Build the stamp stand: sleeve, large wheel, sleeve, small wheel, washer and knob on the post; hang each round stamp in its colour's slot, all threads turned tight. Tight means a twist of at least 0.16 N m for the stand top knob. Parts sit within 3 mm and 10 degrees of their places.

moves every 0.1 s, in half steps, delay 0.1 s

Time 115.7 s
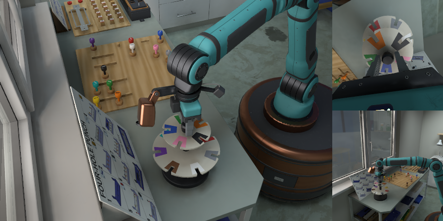C544 R511691425500600500532500405040

R500496503499358499500
R501496504499358499500
R501496501499358499500
R501498501499358499500
R501498501500358500500
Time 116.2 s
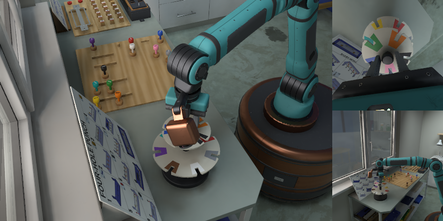C544 R511691425500600500598500478040

R500496503500360500500
R501496504500360500500
R501496504499360499500
R501498501499358499500
R501498501499358499500
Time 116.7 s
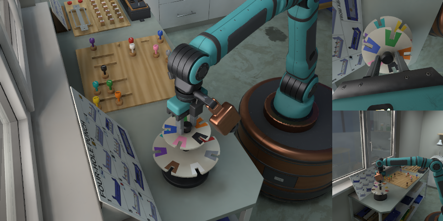C544 R511691425500600500569500572040

R501498501500358500500
R501496501500358500500
R501496501500368500500
R501496501500408500500
hold
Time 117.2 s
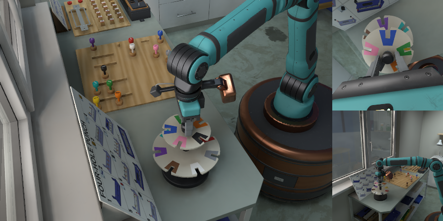C544 R511691425500600499474501597040

hold
hold
hold
R501498504500500500460
hold
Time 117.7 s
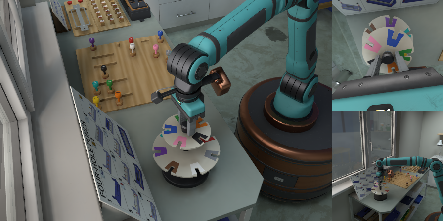C544 R511691425500600500455500589040

hold
hold
hold
R501496501501528501500
R501498501501572501500
R501498501500612500500
